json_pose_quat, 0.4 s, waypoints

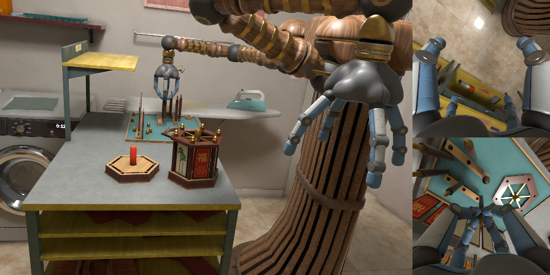R 655 -451 170, 0 0 -100, 0 100 0, 9, tips 0 -15 176, 14 0 176, 0 14 176, -14 0 176. L 202 654 341, 0 0 -100, 0 -100 0, 195, tips 0 110 179, 110 0 179, 0 -110 179, -110 0 179. Base. Camera 511 1218 544, -6 -94 -33, -99 2 10
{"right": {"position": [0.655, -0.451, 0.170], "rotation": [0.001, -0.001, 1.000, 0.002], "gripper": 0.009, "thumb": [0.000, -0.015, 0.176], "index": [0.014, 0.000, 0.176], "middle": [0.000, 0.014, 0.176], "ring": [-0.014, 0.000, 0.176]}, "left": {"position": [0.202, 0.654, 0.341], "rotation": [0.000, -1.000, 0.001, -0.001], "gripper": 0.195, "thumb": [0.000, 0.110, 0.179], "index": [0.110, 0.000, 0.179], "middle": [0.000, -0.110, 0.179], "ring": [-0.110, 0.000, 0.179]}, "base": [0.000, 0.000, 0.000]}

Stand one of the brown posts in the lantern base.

{"right": {"position": [0.654, -0.405, 0.192], "rotation": [0.000, -0.001, 1.000, 0.002], "gripper": 0.000, "thumb": [0.000, 0.004, 0.164], "index": [-0.012, 0.001, 0.156], "middle": [-0.001, -0.013, 0.157], "ring": [0.013, 0.000, 0.157]}, "left": {"rotation": [0.000, -1.000, 0.000, -0.001]}}
